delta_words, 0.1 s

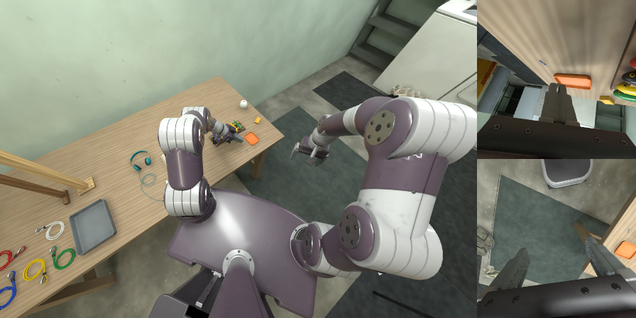R 287 614 316, 0 100 0, -94 0 34, 94. L 13 791 538, 73 68 2, -14 11 98, 3. Camera 857, 0 89 46, 100 0 0

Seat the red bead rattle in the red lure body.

R tipaway 0 L left 12 up 15 away 6 tipnear 12 ccw 15 open 1
